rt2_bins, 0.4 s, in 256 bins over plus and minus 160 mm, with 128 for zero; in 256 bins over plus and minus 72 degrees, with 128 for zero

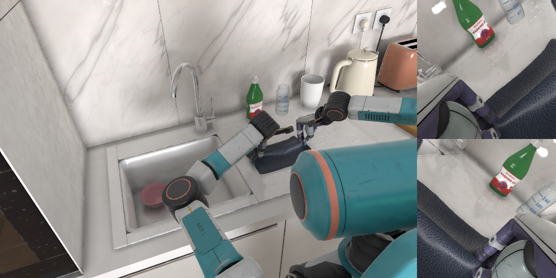R 618 -246 955, -2 6 -100, 99 11 -1, 0, tips 15 37 123, 24 52 121, 7 53 123, -8 29 66, -17 31 58. L 618 -64 955, -2 -5 -100, -100 10 1, 0, tips 16 -37 123, 24 -52 120, 7 -51 124, -8 -29 67, -17 -31 59. Camera -125 307 1653, 77 -20 -60, -31 -95 -9

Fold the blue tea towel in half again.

0 129 128 137 128 128 128 255 128 128 128 128 128 128 128 128 128 128 128 128 128 128 128 128 128 138 128 128 128 255 128 128 128 128 128 128 128 128 128 128 127 127 128 128 128
